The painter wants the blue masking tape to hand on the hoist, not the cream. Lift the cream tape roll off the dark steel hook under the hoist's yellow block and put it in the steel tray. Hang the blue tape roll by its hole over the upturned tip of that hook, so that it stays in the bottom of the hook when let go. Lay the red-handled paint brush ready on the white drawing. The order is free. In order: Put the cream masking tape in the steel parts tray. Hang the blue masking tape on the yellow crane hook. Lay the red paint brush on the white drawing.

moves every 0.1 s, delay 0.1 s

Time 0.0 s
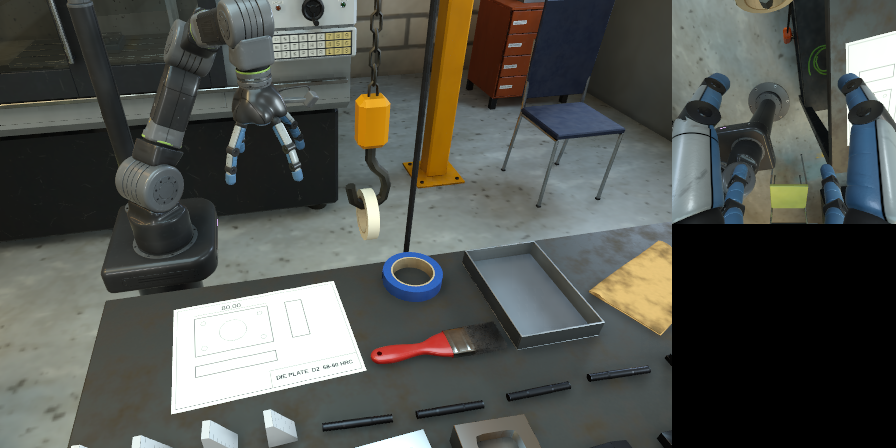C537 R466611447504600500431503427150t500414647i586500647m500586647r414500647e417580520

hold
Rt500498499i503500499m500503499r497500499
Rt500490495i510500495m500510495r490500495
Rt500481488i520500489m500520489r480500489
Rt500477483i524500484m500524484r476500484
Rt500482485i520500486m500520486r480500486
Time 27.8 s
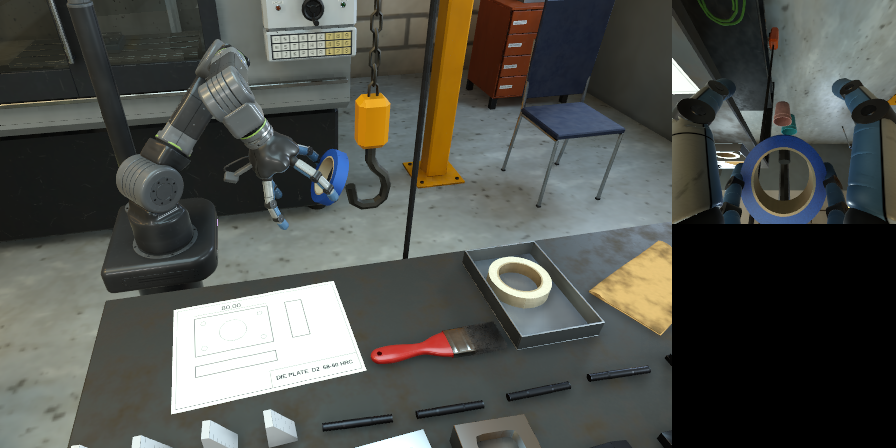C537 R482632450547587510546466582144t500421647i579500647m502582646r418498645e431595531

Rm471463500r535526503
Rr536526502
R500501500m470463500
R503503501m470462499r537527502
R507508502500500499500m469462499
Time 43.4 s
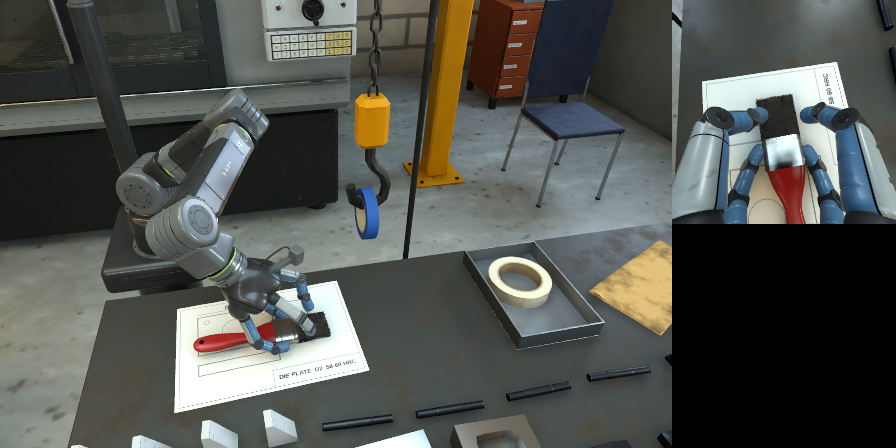C537 R482651380556582505449540424058t500464647i536500647m503539647r461495647e449601468

Rm475461479
R501499500t500494500i506500500m474466481r533531481
R502498500t500489500i512500500m473472484r525534484
R503497501t500484500i516500500m474479486r516538488
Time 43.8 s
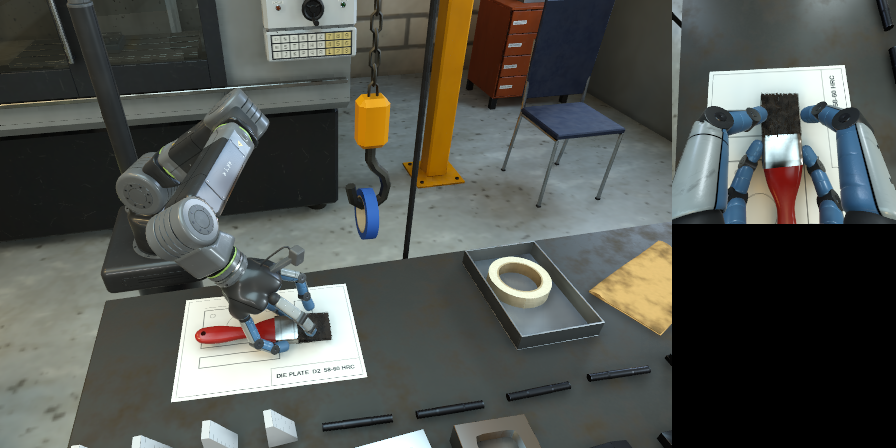C537 R482651380556582505448540424062t500461647i539500647m499539647r467487645e449601468

R503498501t500483499i518500499m477486489r506541492
R503498501t500484499i516500499m480490492r496542495
R503498500i511500500m485492495r492541497
R502498500t500495500i506500500m488492497r492538497
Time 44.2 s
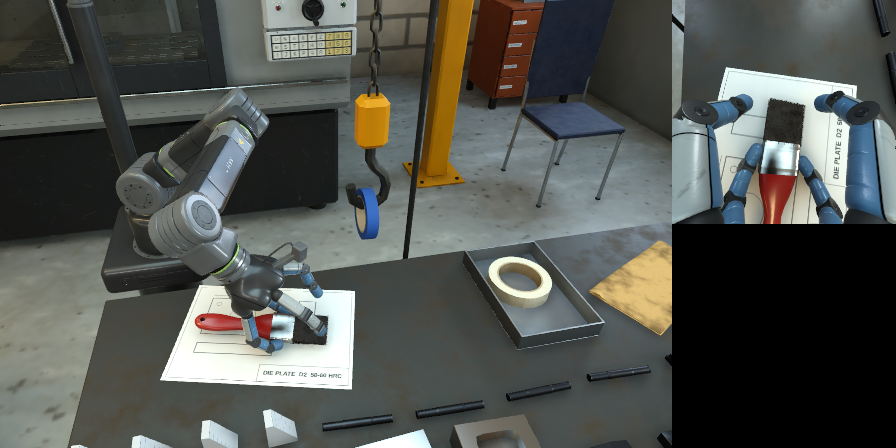C537 R483649380556582505449540424091t500441646i558500646m487548644r458494644e449601468

R503499500m491492498r496532496
R503499500m492491499r502526495
R503499500m494491500r503522496
R502499500m495491500r503518497
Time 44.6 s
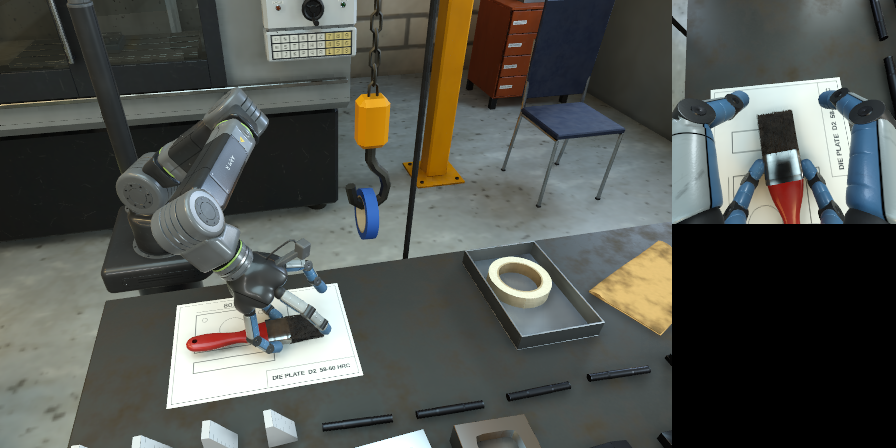C537 R484648380556583505448540424102t500438646i562500647m487556645r442513645e449600468

R502499500m496491500r504514498
R502497500m497491500r504510499
R501493500m498492500r504507499
R501483500m498493500r505503500
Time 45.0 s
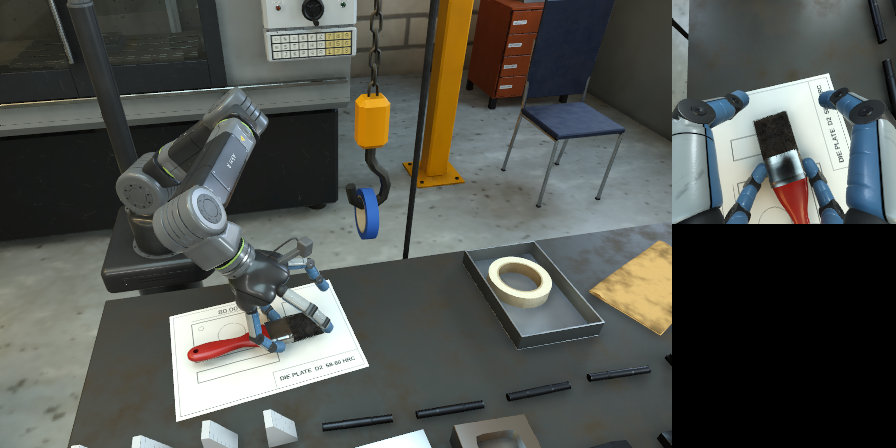C537 R485647380556583506448540425103t500438646i562500647m490557646r438520644e449600468

R501471499m499495501r507499501
R503458497m500497500r507497501
R505448495m501499500r507496501
R506446493m501501500r506495501e487494483
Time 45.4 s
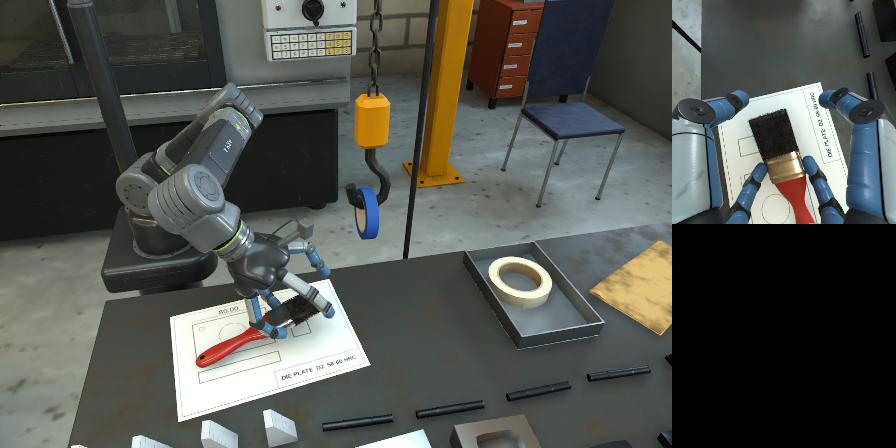C537 R486636380556583505448540424101t500438646i562500647m492555647r439517645e447598467

R507451492m502502500r504494501
R507463493m502503500r502494501
R505474495m504504500r499494501
R503486497m505505500r496492500
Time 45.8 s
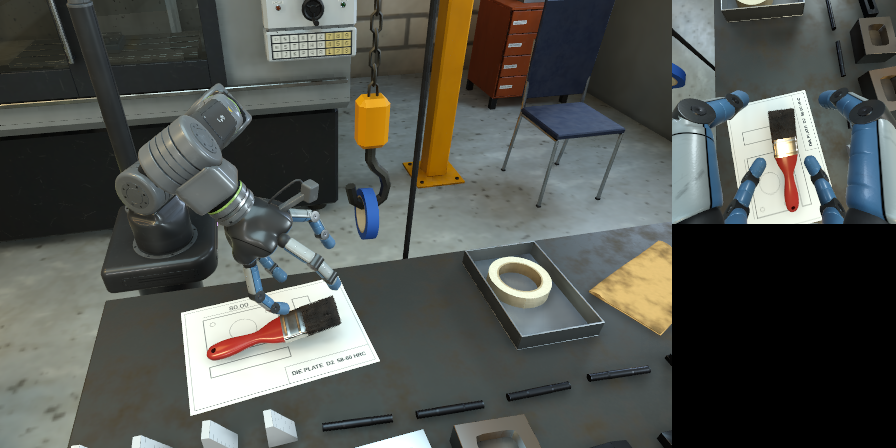C537 R488620377556583505448540424103t500438646i562500647m494557647r443510646e442596461

Rm505504500r495491500
R501498500
hold
hold
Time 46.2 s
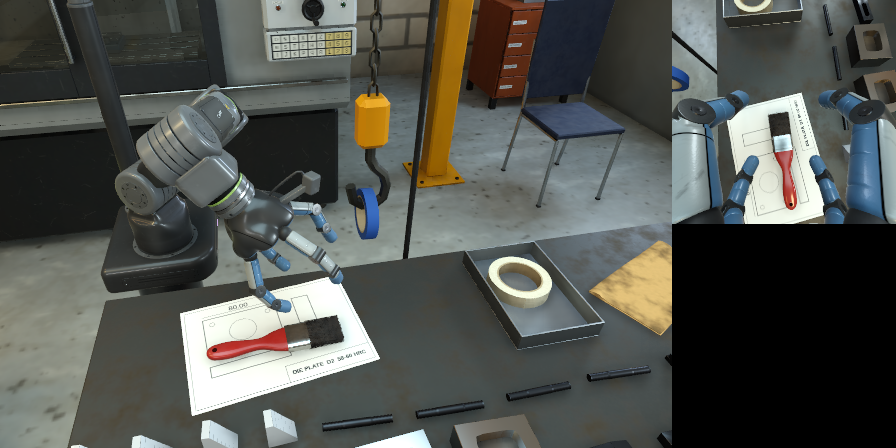C537 R489618377556583505448540424107t500438646i562500647m499561647r439501647e441596459

hold
hold
hold
hold
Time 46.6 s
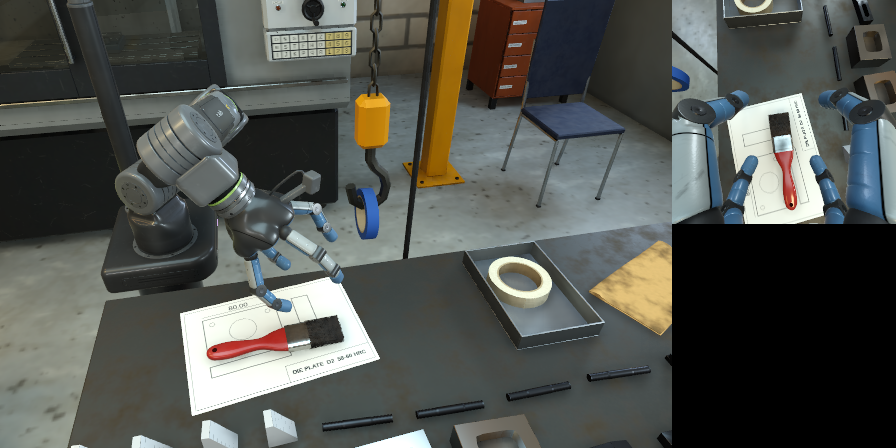C537 R489617377556583505448540424107t500438646i562500647m500561647r438500647e441595459

hold
hold
hold
hold
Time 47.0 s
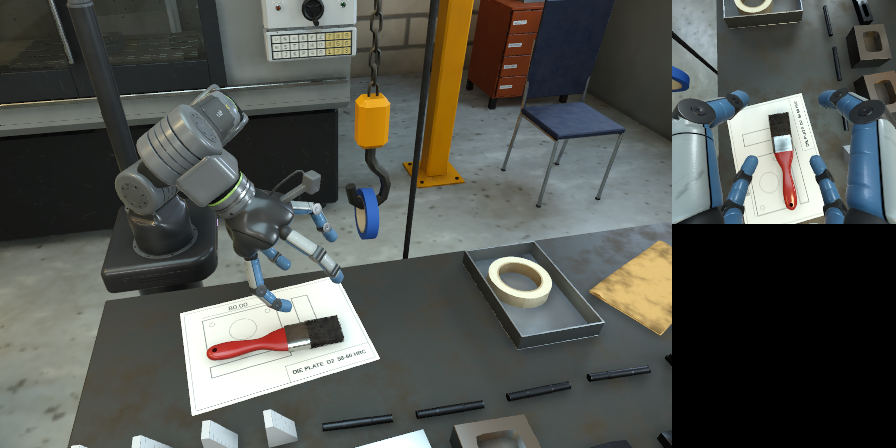C537 R489617377556583505448540424107t500438646i562500647m500561647r438500647e441595459

done
